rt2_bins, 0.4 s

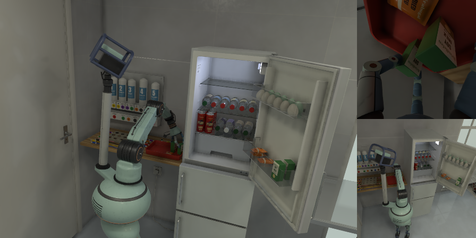R 602 212 79, 19 -45 -87, 87 49 -7, 98, tips 0 -42 148, 97 56 127, -13 11 149. Base. Camera -772 -1161 925, 66 68 -31, 73 -68 7

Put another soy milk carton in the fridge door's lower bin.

0 128 128 179 128 128 128 106 128 128 128 128 128 128 128 128 128 128 128 128
